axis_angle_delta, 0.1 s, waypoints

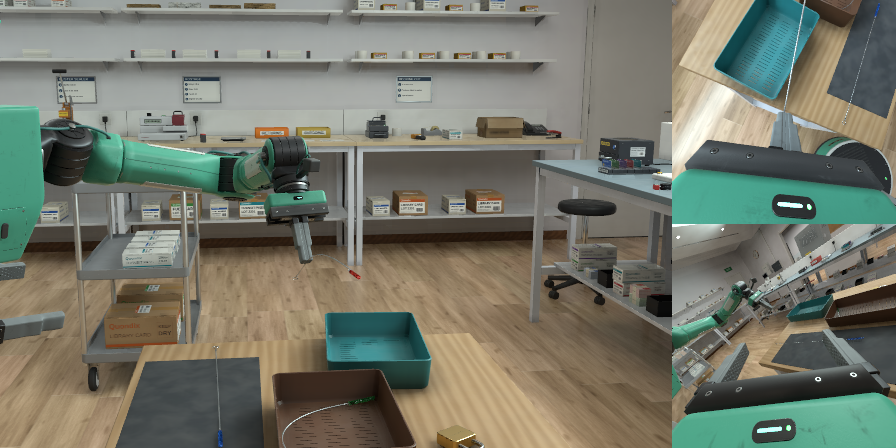R 655 -170 1002, 13 99 -7, 93 -14 -34, 110. L 621 390 947, 46 -26 -85, -52 -85 -2, 0. Camera 1530 -669 1265, -61 77 -18, 78 62 0

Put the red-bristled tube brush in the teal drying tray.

right position: 0.0 0.0 0.0; rotation: 0.61 -0.79 0.02 0.1
left position: 0.5 3.8 0.2; rotation: 0.50 0.86 0.05 7.6
